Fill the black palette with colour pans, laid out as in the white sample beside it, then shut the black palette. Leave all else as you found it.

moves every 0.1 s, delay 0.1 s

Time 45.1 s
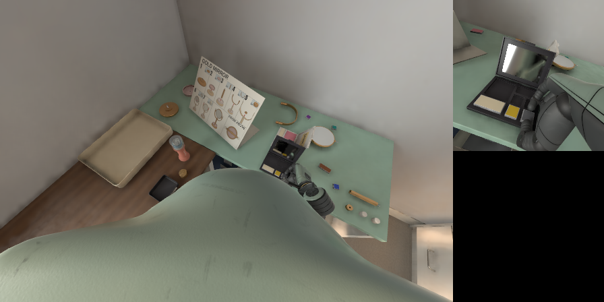C561 R576679312471594518556502583013t522533629i524575631m508554576r487552567e508664246

Rt500493501i499508500m500500507r500497507
Rt500494501m500500507r500497509
Rt500496499m500500507r500498507
Rm500499506r500499505
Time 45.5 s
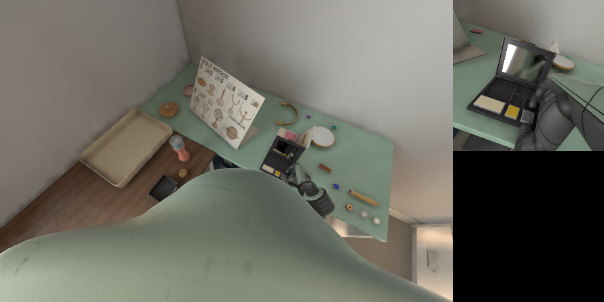C561 R576679312471594518556502583023t522526630i523584631m508553583r487549575e508664246

Rm500499505r500500503
R500499500t500502500r500500502
R500497500t500503500m500500502
R500493500t500503500r500500501
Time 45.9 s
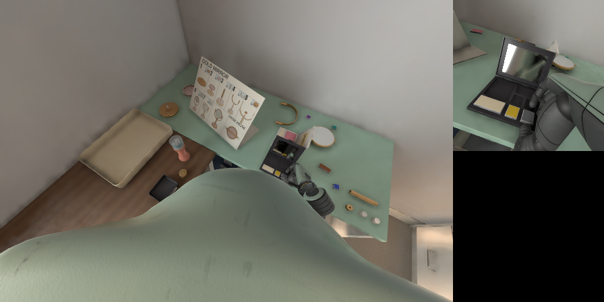C561 R576679312471594518556502583023t522526629i523584631m508552589r487548579e508664246

R500488501500500499500t500502500
R502479505500500495500
R503471511500500491500
R503463519500501489500
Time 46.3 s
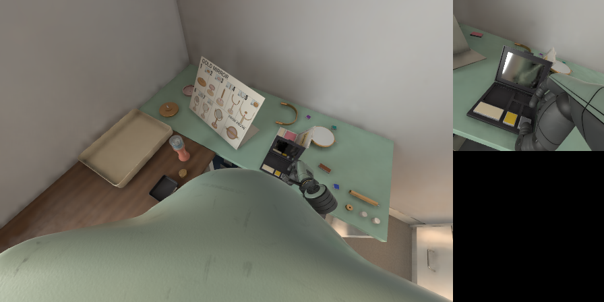C561 R577671314476595518557499582021t522528629i523584631m508552590r487548580e510664247

R502458525500501489500
R502460532500500490500
R502464538501500491500
R503471544501502492500
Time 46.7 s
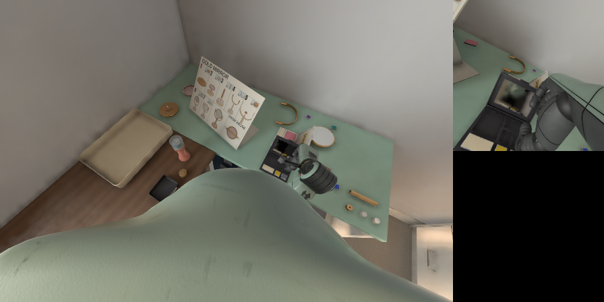C561 R579654326492598518556489582021t522528629i523584631m508552590r487548580e519664253

R505479547501505493500
R510489549500506495500
R515496550500506496500
R520503549501506497500
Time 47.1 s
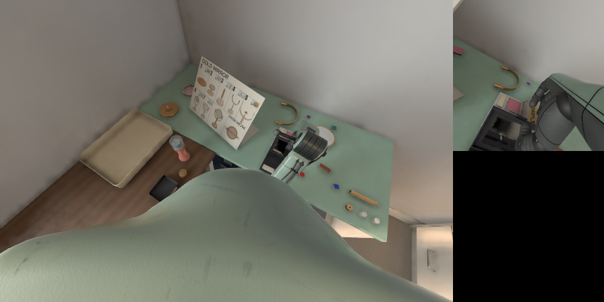C561 R582646347502598518561484578021t522528629i523584631m508552590r487548580e528660267

R523508546501506498500
R526513543501506499500
R529516542502506500500
R532519539502506502500
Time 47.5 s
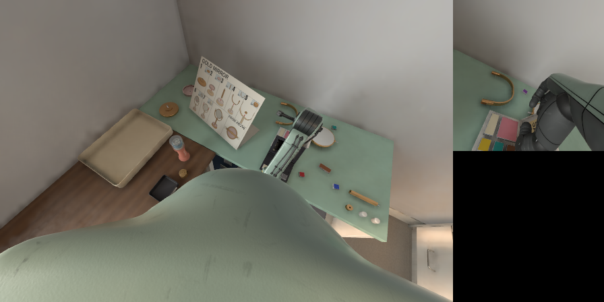C561 R593650368505598518568484572021t522528629i523584631m508552590r487548580e533656279

R534521536502506503500
R536522534502506504500
R537523532503505505500
R536523528503503507500
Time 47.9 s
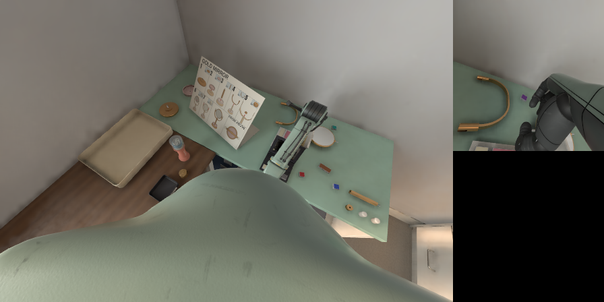C561 R607659384500598518574487566021t522528629i523584631m508552590r487548580e541649289

R534522524503501508500
R533520520504500508500
R531519517504500507500
R527517514503500507500
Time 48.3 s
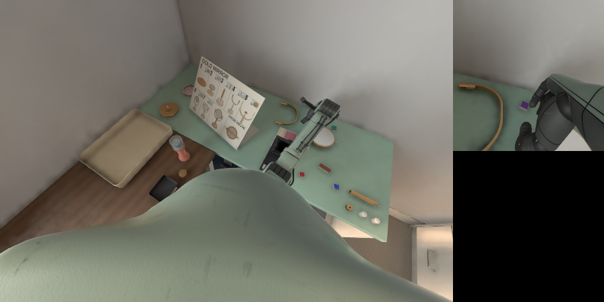C561 R621668396488597522576495565021t522528629i523584631m508552590r487548580e552640297

R522514509503501507500
R516510504503501505500
R508505500
hold
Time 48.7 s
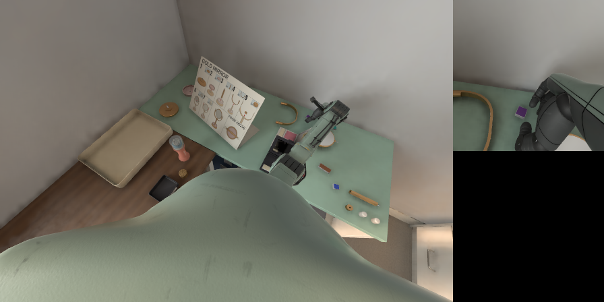C561 R628673400479595524576500565021t522528629i523584631m508552590r487548580e560631301

hold
hold
hold
R501504507500500501500t500501500i500498500
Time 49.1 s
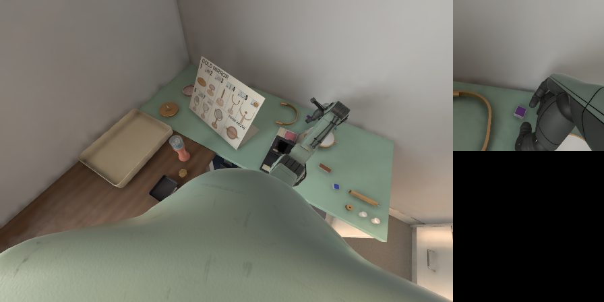C561 R628673400480595525576499564021t522528629i523584631m508552590r487548580e561631301

R501508514t500502500i500499500
R501510515t500502499i500497499m500500499r500500499
R502512512500501500500t500501500i500498500m499500500r499500500
R501511507t500499500i500499500m499500500r500500501
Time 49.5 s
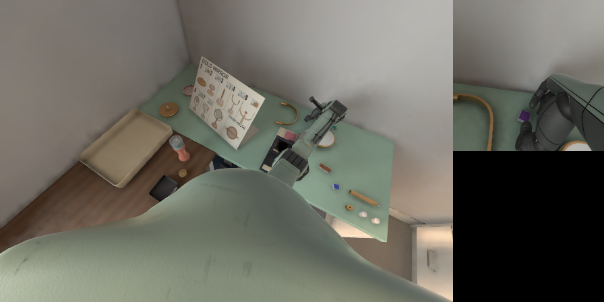C561 R629677405479594525576500565018t522530628i523582630m508552589r487548579e562627304

R500508503t500502500i500498499m500500499r500500499
R499505501t500501500i500499500m501500500r501500500
Rt500501500i500499500
Rt500502499i500497499m500500499r500500499
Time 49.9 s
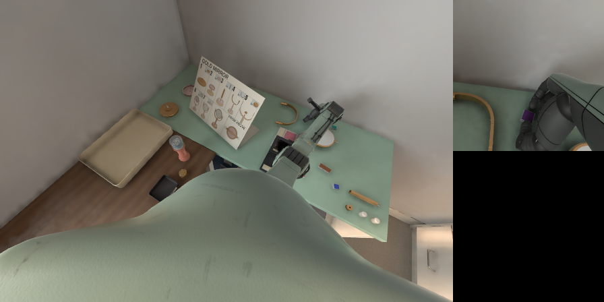C561 R629680407479594525577500564016t522531628i523581630m508552589r487548579e563625306

Rt499500500i500499500m500500501r499500500
Rt500501500i500499500
Rt500504501i500497501m500500501r500500501
Ri500496501
Rt500504500i501495500
Rt500503500i501496500
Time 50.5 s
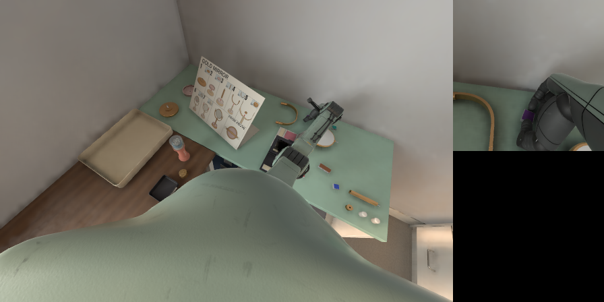C561 R629680407479594525577500564011t522535629i523577631m508552590r487548580e563625306

hold
Rt500499499i500498499
Rt500501498i500496498m500500497r500500498
Rt501504497i501494497m500499496r500500496
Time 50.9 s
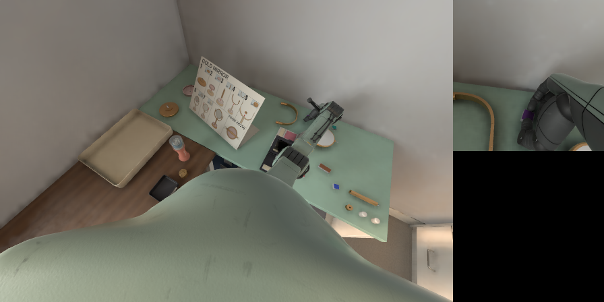C561 R629680407479594525577500564009t522536629i524575631m508552590r487548580e563625306

Ri501495498
Rt500506498i501494498m500500496r500500496
Rm500500496r500500497
Rm500500496r500500497
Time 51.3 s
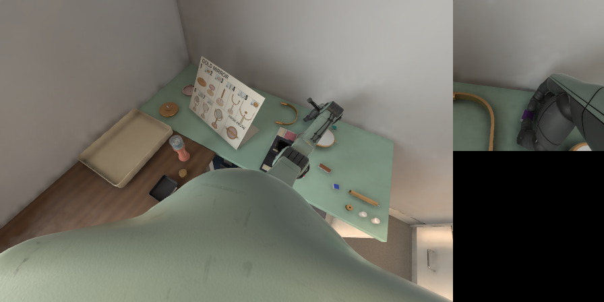C561 R629680407479594525577500564008t523536629i524574631m508552585r487548575e563625306

Rm500500496r500501497
hold
R500499500m500500496r500501497
R500495500
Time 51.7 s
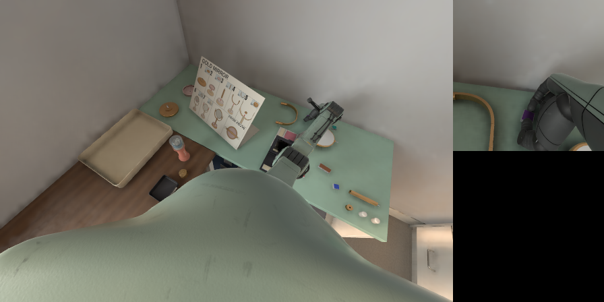C561 R629680407479594525577500564008t522536629i524574631m508552580r487549572e563625306

R500489499m500501497r500501497
R495482494501502501500
R490476489503505502500
R487474484504508503500t501506497m500501499r500501499
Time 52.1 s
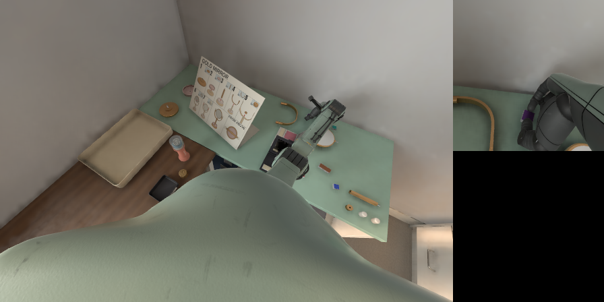C561 R628675406479594526578500563009t522536629i524574631m508553577r487550568e562627305

R485475481503510503500
R485476480502510503500
R483476477502511503500
R482475473503512502500
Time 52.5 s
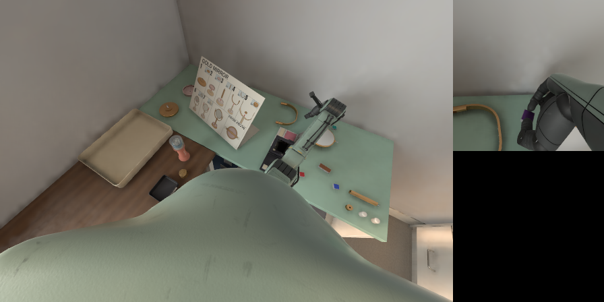C561 R622664398480592534586500551009t523536629i524574631m508554576r487551568e555637298

R480475468503513502500
R478475464502515502500
R477478461501515502500
R476480460501515502500
